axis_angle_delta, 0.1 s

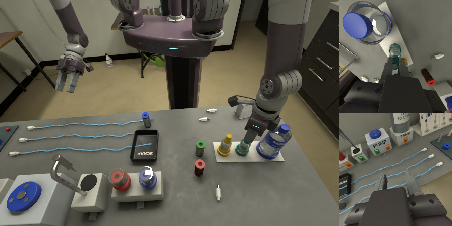R 457 -298 201, 83 12 -54, 14 -99 0, 47. L 363 440 121, 2 0 -100, 97 -25 2, 17. Base. Camera 730 337 596, -58 -32 -75, -41 91 -7

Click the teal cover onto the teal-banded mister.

right position: 0.0 0.0 0.0; rotation: 0.97 0.23 0.09 0.1
left position: -0.2 -0.1 -0.3; rotation: -0.11 0.31 -0.95 1.8; gripper: 0.0
base: 0.0 0.0 0.0
